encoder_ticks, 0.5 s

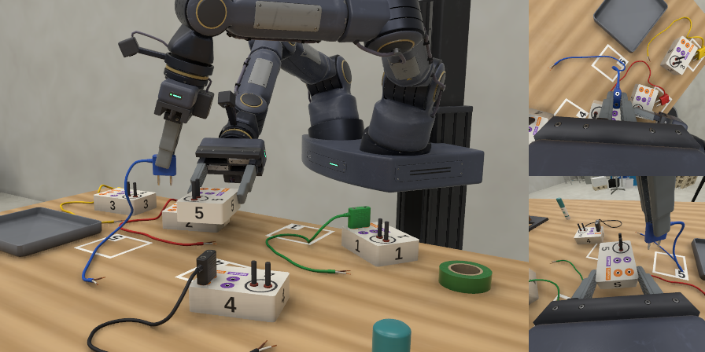R joints -41 88 8 47 45 -2 109, 569 402 73, 48 74 -47, 84 -55 0, 70. L joints 40 59 59 46 125 -78 -24, 649 404 137, 24 -21 -95, -37 -92 11, 12. Torso joints 494. Camera 785 1186 263, -35 -92 -20, -94 35 0
1583,3051,2143,2588,2561,2029,3288,70,2506,2722,2725,2574,3472,1159,1770,12,494

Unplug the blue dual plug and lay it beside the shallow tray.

1620,3017,2236,2698,2414,1946,3356,58,2447,2830,2720,2405,3511,1184,1910,0,494
